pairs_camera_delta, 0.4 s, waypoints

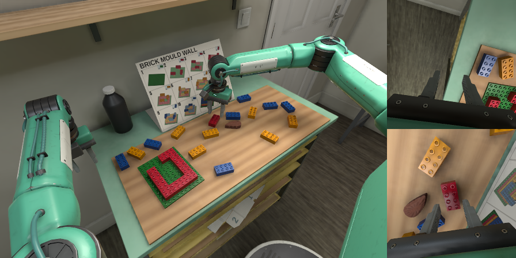R 98 -72 843, 3 72 69, -89 -30 35, 44. L -341 109 608, 3 72 70, 79 -45 43, 44. Camera 600, -4 -72 -70

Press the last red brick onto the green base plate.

R: position x=+3 y=-4 z=+5 rotation rx=+0.2 ry=+0.0 rz=-0.3 | L: position x=+0 y=+0 z=+0 rotation rx=+0.2 ry=+0.3 rz=+0.2
